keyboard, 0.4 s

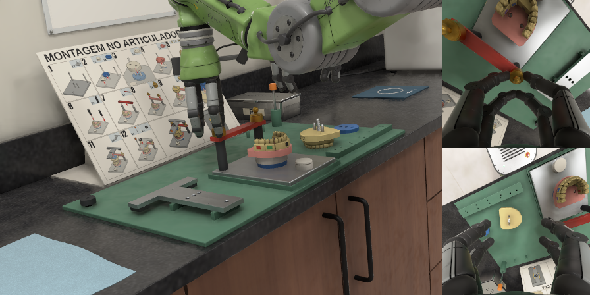R 149 180 1135, 0 100 0, -89 0 -46, 84, tips 18 -50 147, 18 50 147, -18 50 147, -18 -50 147. L -51 228 1025, 0 100 -1, -8 -1 -100, 18, tips 19 18 145, 18 -16 145, -18 -5 145, -18 4 145. Base. Camera 327, -3 25 97, 99 13 0

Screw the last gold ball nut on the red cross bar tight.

L> w2 e6 x15 thumb 0 4 3 index 0 -5 6 middle 0 -5 7 ring 0 5 7
